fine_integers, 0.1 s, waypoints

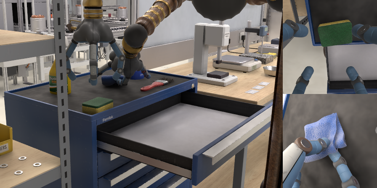R 671 -112 1002, 60 -41 -69, -57 39 -72, 3, tips 0 -13 180, 123 0 175, -4 10 178, -116 0 177. L 533 179 1084, 0 1 -100, 67 -74 -1, 115, tips 0 67 179, 67 0 179, 0 -67 179, -67 0 179. Camera -304 1051 1356, 57 -77 -27, -80 -60 1
67121,-11207,100185,-12136,22934,-9785,347,0,-1270,18008,12284,5,17484,-360,1036,17800,-11563,-25,17722,53302,17903,108445,-29233,-11313,11,11455,0,6726,17877,6659,-16,17865,-3,-6688,17879,-6712,-10,17856

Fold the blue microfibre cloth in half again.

67105,-11215,100516,-12028,22830,-10015,0,0,2018,15641,12890,4,17048,28,-3055,14354,-11538,-24,17734,53272,17824,108470,-29233,-11310,10,11463,0,6745,17878,6697,-16,17869,-8,-6686,17882,-6751,-16,17860
